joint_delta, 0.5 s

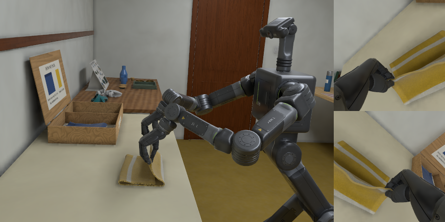R joints 60 18 -57 85 30 -85 51, 576 -67 928, -5 0 -100, 100 0 -5, 0, tips 13 42 124, 22 53 126, 3 50 126, -13 47 122, -28 49 109. L joints 58 33 -53 89 38 -79 42, 583 188 929, -5 0 -100, -100 0 5, 0, tips 15 -40 125, 22 -51 126, 3 -47 126, -13 -47 122, -27 -49 109. Torso joints 327. Base. Camera 622 1458 1447, -8 -97 -24, -100 7 5

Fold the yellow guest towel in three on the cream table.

R538438510314554534416500t508543473i496475487m502485491r500500500l500501500 L546423494309547513411500t507458475i496527486m503512492r500500500l500500500 B500500500
